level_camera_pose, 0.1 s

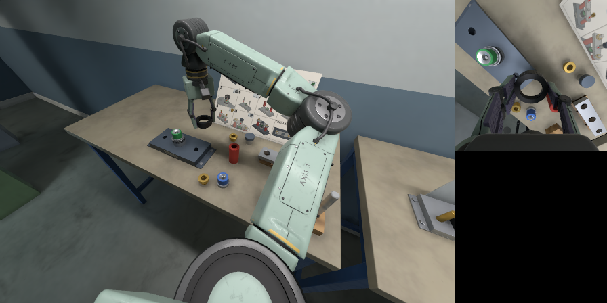R -88 316 473, 1 100 0, 93 -1 37, 58. Base. Head 10 46. Camera 470, 0 72 70, 100 0 0
R478579368501600500593499537058 B500500500 E500500

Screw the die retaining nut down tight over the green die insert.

R468581369500600500586500551048
